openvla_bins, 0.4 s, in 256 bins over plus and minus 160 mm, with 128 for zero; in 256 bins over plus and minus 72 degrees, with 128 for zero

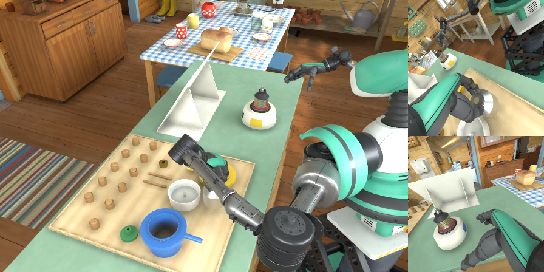R 415 -230 1426, -57 82 2, -68 -48 55, 96, tips 15 -12 123, 21 106 124, 4 106 125, -13 107 122, -28 104 102. L 34 148 985, 1 79 62, -70 44 -55, 29, tips 15 -26 124, 24 -68 125, 6 -73 124, -10 -43 56, -22 -42 51. Base. Camera 858, 0 -78 -63

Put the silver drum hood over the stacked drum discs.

128 128 128 128 128 128 255 128 128 128 128 128 128 128 128 128 128 128 128 128 128 128 146 89 151 128 120 123 39 128 128 128 128 128 128 128 128 128 128 128 128 128 128 128 128 128 128
